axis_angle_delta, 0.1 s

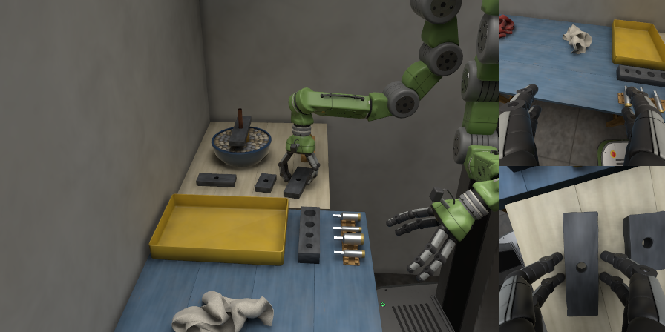R 477 -152 25, 9 20 -98, 91 -41 0, 56, tips 18 -36 146, 18 36 146, -18 36 146, -18 -36 146. L 330 397 170, 76 -4 -65, -4 -100 1, 126, tips 18 74 147, 18 -74 147, -18 -74 147, -18 74 147. Base. Camera 696 1179 856, -4 -86 -50, -100 7 -4

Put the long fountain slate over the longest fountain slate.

right position: 0.0 0.0 -0.6; rotation: -0.39 -0.89 -0.25 0.2; gripper: 4.8; thumb: 0.0 0.2 0.0; index: 0.0 -0.3 0.0; middle: 0.0 -0.3 0.0; ring: 0.0 0.3 0.0
left position: 0.0 0.0 0.0; rotation: 0.07 -1.00 0.03 0.1
base: 0.0 0.0 0.0
